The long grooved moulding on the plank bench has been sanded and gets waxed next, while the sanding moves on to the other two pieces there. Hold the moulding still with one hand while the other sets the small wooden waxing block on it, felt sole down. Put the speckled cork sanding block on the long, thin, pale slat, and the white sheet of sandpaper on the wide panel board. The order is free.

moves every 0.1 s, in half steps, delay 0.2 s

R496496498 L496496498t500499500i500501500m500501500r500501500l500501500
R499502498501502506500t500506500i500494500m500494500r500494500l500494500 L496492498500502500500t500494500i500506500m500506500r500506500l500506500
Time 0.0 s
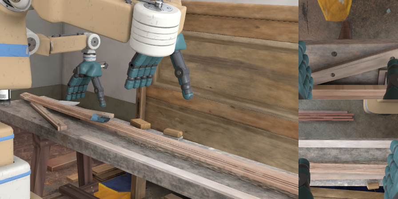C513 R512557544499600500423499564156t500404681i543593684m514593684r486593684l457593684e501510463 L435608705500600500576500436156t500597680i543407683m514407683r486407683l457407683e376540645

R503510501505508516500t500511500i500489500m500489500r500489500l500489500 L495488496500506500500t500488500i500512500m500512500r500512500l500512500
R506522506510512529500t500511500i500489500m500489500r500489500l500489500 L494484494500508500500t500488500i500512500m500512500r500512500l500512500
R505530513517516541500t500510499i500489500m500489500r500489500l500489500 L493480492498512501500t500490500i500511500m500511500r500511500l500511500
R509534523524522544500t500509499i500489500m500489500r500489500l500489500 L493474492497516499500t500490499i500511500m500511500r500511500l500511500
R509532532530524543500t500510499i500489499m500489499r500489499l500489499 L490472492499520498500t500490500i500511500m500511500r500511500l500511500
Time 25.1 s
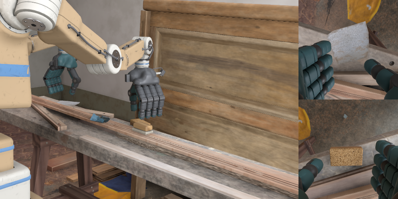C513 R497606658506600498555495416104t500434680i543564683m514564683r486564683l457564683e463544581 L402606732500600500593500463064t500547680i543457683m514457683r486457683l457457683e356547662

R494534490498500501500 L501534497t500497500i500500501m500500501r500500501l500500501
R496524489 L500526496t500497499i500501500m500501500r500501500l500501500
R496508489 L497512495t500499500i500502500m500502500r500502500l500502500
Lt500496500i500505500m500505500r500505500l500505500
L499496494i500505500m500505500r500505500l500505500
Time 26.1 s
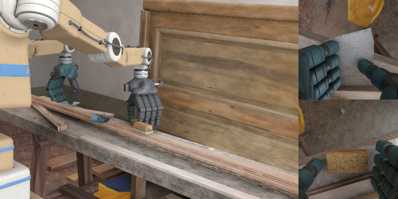C513 R496616658504600493556492418104t500434680i543564683m514564683r486564683l457564683e462535586 L402618734500600500594500466036t500533680i543472683m514472683r486472683l457472683e360545661

R500494493510488501500t500509500i500496500m500496500r500496500l500496500 Lt500500501i500500501m500500501r500500501l500500501
R503496494507492500500t500514500i500493500m500493500r500493500l500493500 Lt500498500i500501500m500501500r500501500l500501500
R501500495t500514500i500493501m500493501r500493501l500493501 Lt500500501i500499500m500499500r500499500l500499500
R500504493t500497500i500499500m500499500r500499500l500499500
R499508494
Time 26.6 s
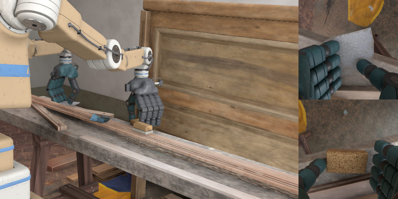C513 R497616658504600496561494421092t500442680i543560683m514560683r486560683l457560683e463541583 L402618734500600500594500466032t500531680i543473683m514473683r486473683l457473683e360545661

hold
hold
R498506492l500500501
hold
hold
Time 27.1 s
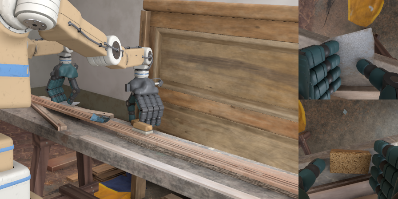C513 R497616658504600495561493421096t500438680i543560683m514560683r486560683l457560683e463538584 L402618734500600500594500466033t500531681i543472683m514472683r486472683l457472683e360545661

Rl500500501 L499496494
L499502494
L499506494
L498510492
L496512493
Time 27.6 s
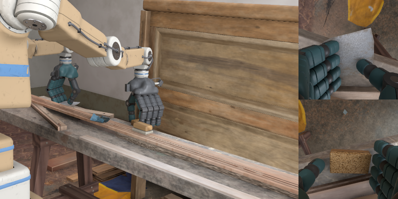C513 R497616658504600495561494421097t500437680i543560683m514560683r486560683l457560683e463539584 L403618734500600500594500466033t500530680i543472683m514472683r486472683l457472683e361545661

L496512493
L496514493t500501500
hold
Rl500500502 Lt500502500m500501500
hold
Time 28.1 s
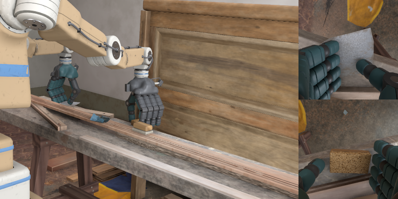C513 R497616658504600496561494421097t500437680i543560683m514560683r486560683l457560683e463538584 L403618734501600500594499466032t500530680i543472683m514472683r486472683l457472683e361544662

Lt500502501
Lt500500501
Rl500501502 Lt500497500i500501500r500501500l500501500
R499504494 Lt500494499i500502500m500502500r500502500l500502500
R499498494 Lt500493498i500503499m500503499r500503499l500503499
R500492496 Lt500494499
R504492500506496499500 Lt500496499i500502500m500502500r500502500l500502500
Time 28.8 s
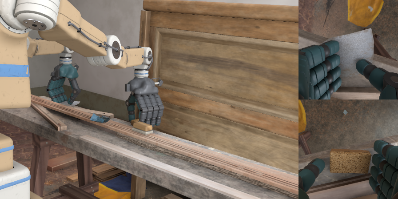C513 R497616658504600495561494421097t500437680i543560683m514560683r486560683l457560683e463538584 L403618734501600500594500466031t500529679i543473683m514473683r486473683l457473683e362543662

R508494502507494496500l500500501 Lt500498500i500501500m500501500r500501500l500501500
R503500498 Lt500499500
R499504494l500499500 Lt500500501i500500501m500500501r500500501l500500501
R498504492l500499500 Lt500501501
R498502492l500500501 Li500499501m500499501r500499501l500499501
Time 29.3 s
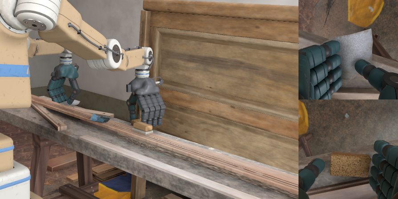C513 R498616659506600499563495423097t500437680i543560683m514560683r486560683l457560683e463541583 L403618735500600500594500466027t500527679i543474683m514474683r486474683l457474683e362544662

R497500495l500501500 Li500499500m500499500r500499500l500499500
Rl500501500 Lt500501501
Rl500501500
Rl500500501 Lt500502501
Rl500500501
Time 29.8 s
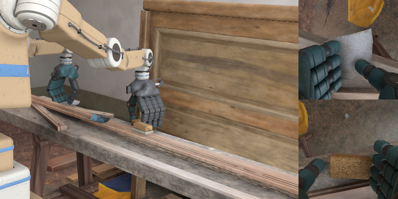C513 R498617659506600499563495423097t500437680i543560683m514560683r486560683l457560683e463540583 L403618735500600500594500466027t500527679i543474683m514474683r486474683l457474683e362544662

hold
R497494488
hold
R497496490
hold
hold
